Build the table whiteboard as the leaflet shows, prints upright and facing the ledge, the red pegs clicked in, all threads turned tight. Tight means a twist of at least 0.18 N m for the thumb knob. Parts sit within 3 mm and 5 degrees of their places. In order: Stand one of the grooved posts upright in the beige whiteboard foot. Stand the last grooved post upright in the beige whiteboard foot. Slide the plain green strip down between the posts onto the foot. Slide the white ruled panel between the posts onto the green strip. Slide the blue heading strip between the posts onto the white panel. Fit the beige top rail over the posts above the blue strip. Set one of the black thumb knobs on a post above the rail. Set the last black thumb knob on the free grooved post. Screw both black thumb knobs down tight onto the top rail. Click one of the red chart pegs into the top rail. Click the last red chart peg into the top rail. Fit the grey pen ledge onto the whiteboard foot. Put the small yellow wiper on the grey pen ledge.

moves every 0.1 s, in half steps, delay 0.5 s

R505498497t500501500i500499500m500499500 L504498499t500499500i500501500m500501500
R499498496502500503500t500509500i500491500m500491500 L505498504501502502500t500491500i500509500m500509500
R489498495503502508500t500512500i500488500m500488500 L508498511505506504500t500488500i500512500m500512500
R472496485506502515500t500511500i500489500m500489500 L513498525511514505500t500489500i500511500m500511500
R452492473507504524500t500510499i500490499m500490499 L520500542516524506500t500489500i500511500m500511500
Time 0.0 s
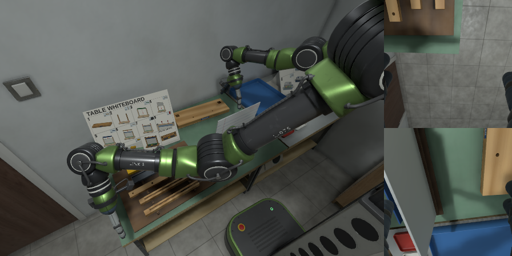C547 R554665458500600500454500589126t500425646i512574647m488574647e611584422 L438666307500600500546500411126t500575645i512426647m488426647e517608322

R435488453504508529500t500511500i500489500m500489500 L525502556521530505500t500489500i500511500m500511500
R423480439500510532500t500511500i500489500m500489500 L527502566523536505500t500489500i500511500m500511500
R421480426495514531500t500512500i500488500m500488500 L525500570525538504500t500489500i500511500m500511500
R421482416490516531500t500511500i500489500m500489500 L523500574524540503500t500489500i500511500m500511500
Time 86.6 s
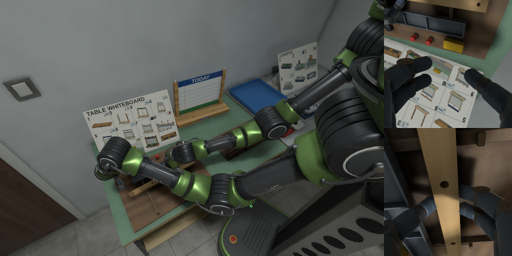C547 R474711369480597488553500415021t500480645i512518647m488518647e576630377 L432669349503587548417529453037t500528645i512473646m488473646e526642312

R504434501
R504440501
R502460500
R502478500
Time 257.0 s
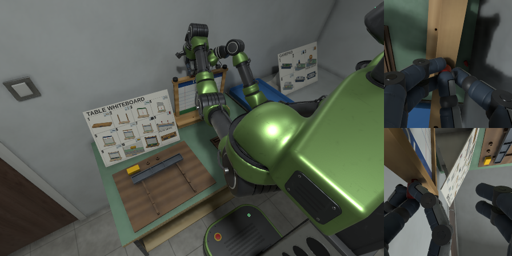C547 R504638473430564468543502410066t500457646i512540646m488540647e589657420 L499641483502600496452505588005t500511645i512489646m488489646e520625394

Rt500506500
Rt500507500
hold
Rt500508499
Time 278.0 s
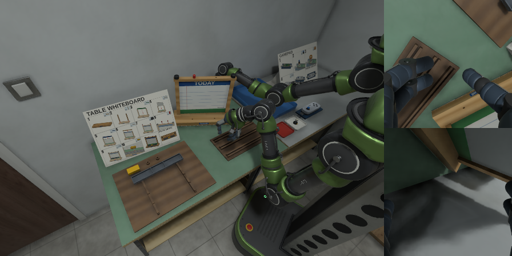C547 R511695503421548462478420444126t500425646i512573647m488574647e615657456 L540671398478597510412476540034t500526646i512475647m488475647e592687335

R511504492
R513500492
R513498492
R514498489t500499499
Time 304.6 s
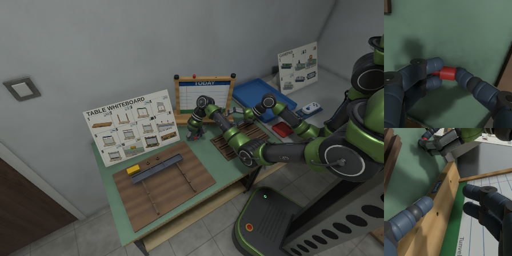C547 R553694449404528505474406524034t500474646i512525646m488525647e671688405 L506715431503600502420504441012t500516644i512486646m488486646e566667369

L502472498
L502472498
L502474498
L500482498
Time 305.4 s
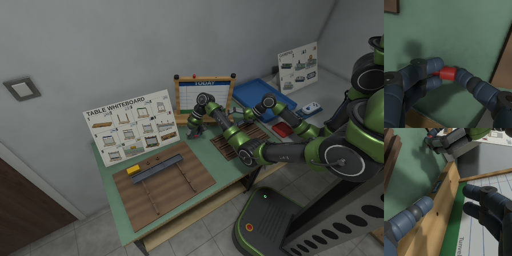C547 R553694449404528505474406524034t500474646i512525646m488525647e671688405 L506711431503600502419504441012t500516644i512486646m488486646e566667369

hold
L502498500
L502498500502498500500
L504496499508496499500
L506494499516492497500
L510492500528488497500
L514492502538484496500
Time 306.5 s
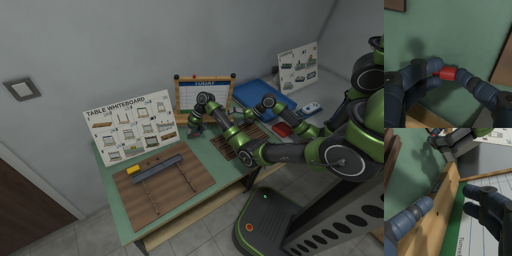C547 R553694449404528505474406524034t500474646i512525646m488525647e671688405 L506709431504600508421508439012t500516644i512486646m488486646e566667369

L519490503542478485500
L519490505539478481500
L519490505539478479500
L519490505539476477500
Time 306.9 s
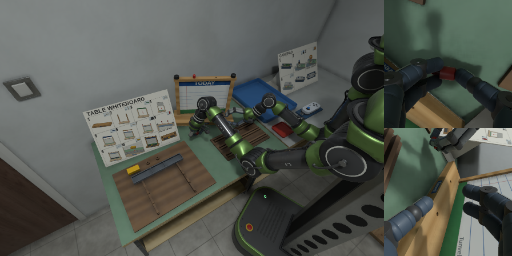C547 R553694449404528505474406524034t500474646i512525646m488525647e671688405 L508707432505595532428526435012t500516644i512486646m488486646e568673361

L521492505536476476500
L519490505534476472500
L519492505531476470500
L519492505531476468500
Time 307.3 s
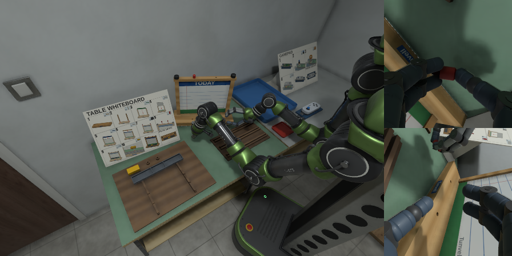C547 R553694449404528505474406524034t500474646i512525646m488525647e671688405 L511705434507584554440547435012t500516644i512486646m488486646e571677353

L521492506529476467500
L521492506529476467500
L519492507526476465500
L519494507524478463500
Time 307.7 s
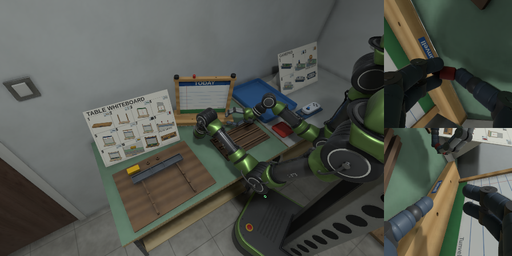C547 R553694449404528505474406524034t500474646i512525646m488525647e671688405 L515704435510569571457567440012t500516644i512486646m488486646e573680348

L519494507522478462500
L519494507522478460500
L519494507522478460500
L521494506519480458500
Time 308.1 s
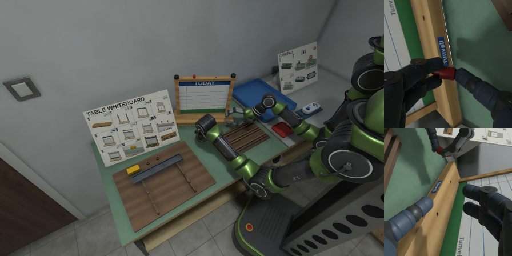C547 R553694449404528505474406524034t500474646i512525646m488525647e671688405 L518702437510554583479583448012t500516644i512486646m488486646e575682343

L521494506517480458500
L519494507517482457500
L519494507515482457500
L519496507515482455500
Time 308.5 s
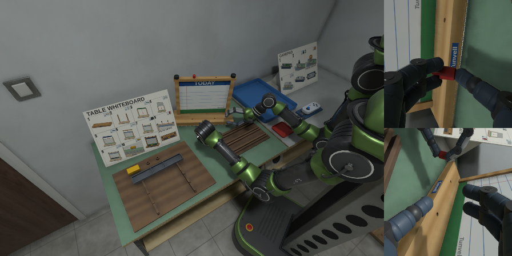C547 R553694449404528505474406524034t500474646i512525646m488525647e671688405 L521701439509541591505591459012t500516644i512486646m488486646e577683340

L519496507513484455500
L519496507512484453500
L519494507510486454500
L519496507510486454500
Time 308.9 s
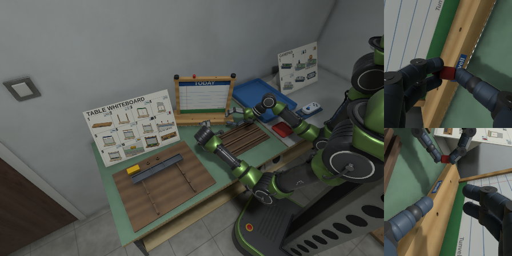C547 R553694449404528505474406524034t500474646i512525646m488525647e671688405 L524700440507529595531590470012t500516644i512486646m488486646e579684337

L519494507508486454500t500495499
L519496507508488452500
L519496507506488452500
L517496507506490452500
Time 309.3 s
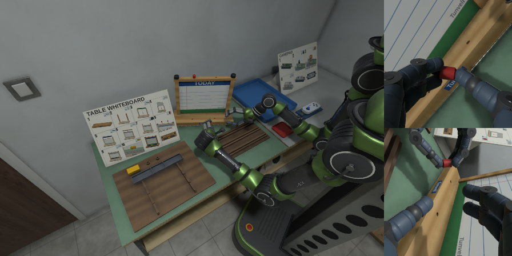C547 R553694449404528505474406524034t500474646i512525646m488525647e671688405 L527699442504521598557580481012t500516644i512486646m488486646e580685336

L517496507506492452500
L517496507506492450500
L519496507504494451500
L519496507504494451500
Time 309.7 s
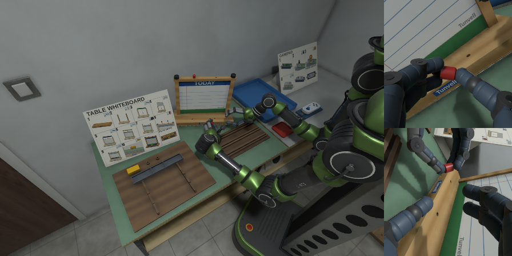C547 R553694449404528505474406524034t500474646i512525646m488525647e671688405 L530699443501515599577562490013t500517645i512487646m488487646e582686334

L519496507504494451500
L517496507504496451500
R500500498500502500500 L517496507502498451500
R498500498498502500500 L517496507502498451500
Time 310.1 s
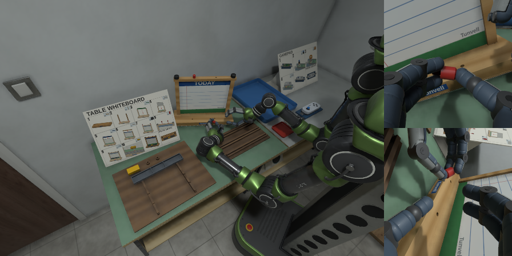C547 R553694449404528505474406524034t500474646i512525646m488525647e671688405 L533698444499512599592538496013t500517645i512487646m488487646e583686334

R494502499496502501500 L517498507500498451500
R492502499 L517498507500500451500
R492502501496500501500 L515498506501500457500
R494500501496500501500 L511496504501500467500
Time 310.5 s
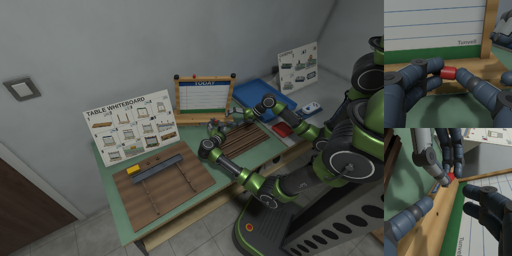C547 R553694449404528505474406524034t500474646i512525646m488525647e671688405 L536698446500511599599511499013t500517645i512487646m488487646e583686334

R496500501 L507498503501500480500
L504498501
hold
hold
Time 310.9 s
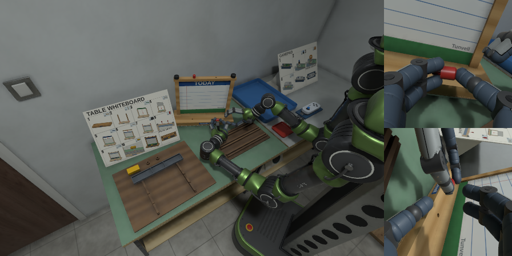C547 R552695449404528505474407526034t500474646i512525646m488525647e670688405 L538697447502510599598482500013t500517645i512487646m488487646e584686334

L502498498
hold
hold
hold
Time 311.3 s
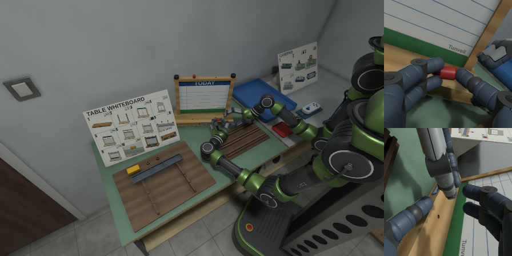C547 R551695449404528505475407527034t500474646i512525646m488525647e669688406 L539697448503510599596471500013t500517645i512487646m488487646e584686334

hold
L502500498
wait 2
R496500499
R490500500t500503500i500498500m500498500
R480504501t500504499
R474504502t500502500i500498500m500498500
R470506501t500503499i500498499m500498499
R470506501t500500501i500499500m500499500
R474506500
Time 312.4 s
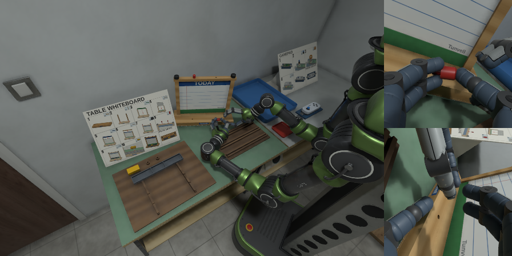C547 R551695449404528505475407527034t500474646i512525646m488525647e669688406 L539697448503510599596471500013t500517645i512487646m488487646e584686334

R480506499
R484504501
R490504500t500500499
R494502499
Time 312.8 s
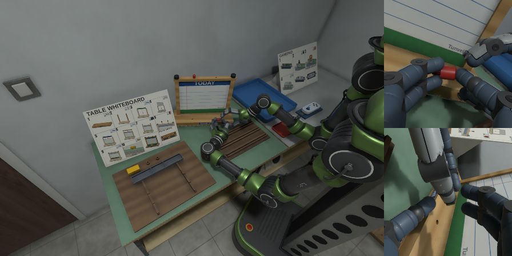C547 R546696449404528505475407528028t500477645i512523646m488522646e666689408 L539697448503510599596471500013t500517645i512487646m488487646e584686334

hold
hold
Rt500504500i500496500m500496500
Rm500495500
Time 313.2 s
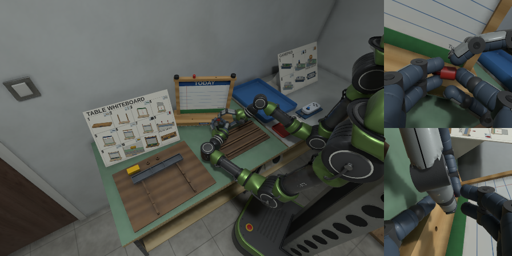C547 R543697450404528505475407527029t500477646i512523646m488522646e664688409 L539697448503510599596471500013t500517645i512487646m488487646e584686334

Rt500504500i500495500
Rt500504500i500495500m500495500
R502498500t500504500i500495500m500495500
Rt500504500i500495500m500495500
Rt500504500i500495500m500495500
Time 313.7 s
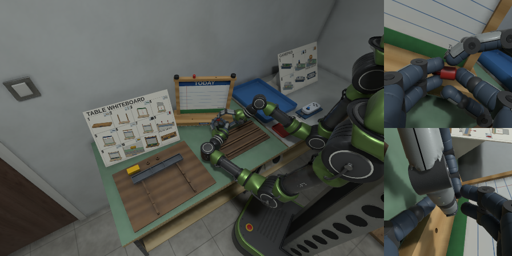C547 R542697450404528505475407527027t500477645i512522646m488522646e663688410 L539697448503510599596471500013t500517645i512487646m488487646e584686334

Rt500504500i500495500m500495500
Rt500504500i500495500m500495500
Rt500499500i500495500m500498500
Rt500501500i500499500
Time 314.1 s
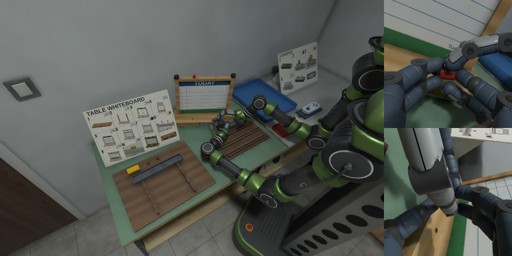C547 R542697450404528505475407527016t500483645i512516646m488516647e663688410 L539697448503510599596471500013t500517645i512487646m488487646e584686334

Rt500505498i500498498m500497498
Rt500509497i500496498m500494498
Rt500507497i500496498m500495498
hold
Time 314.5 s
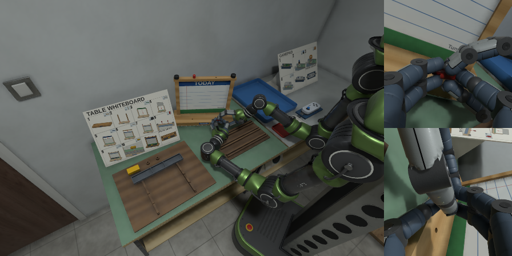C547 R542697450404528505475407527008t500486646i512511647m488511647e663688410 L539697448503510599596471500012t500517645i512487646m488487646e584686334

hold
Rm500495498
hold
Rt500506498i500495498
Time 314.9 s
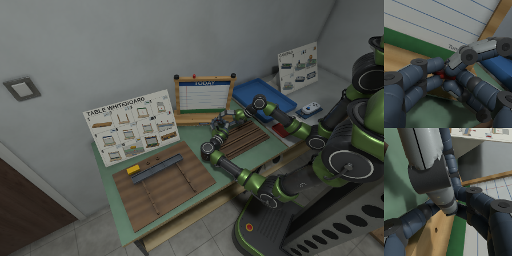C547 R542697450404528505475407527007t500487645i512510646m488511647e663688410 L539697448503510599596471500012t500517645i512487646m488487646e584686334

hold
Rm500494498
Rt500507498
hold
Rt500507497 Lt500497499i500503499m500503499
Lt500501500i500501500m500501500
Ri500495498 Lt500502500i500498500m500498500
Rt500507497 Lt500503500i500497500m500497500
Rm500493497 Lt500503500i500496500m500495500
Rt500507497i500494498 Lt500507500i500491500m500491500
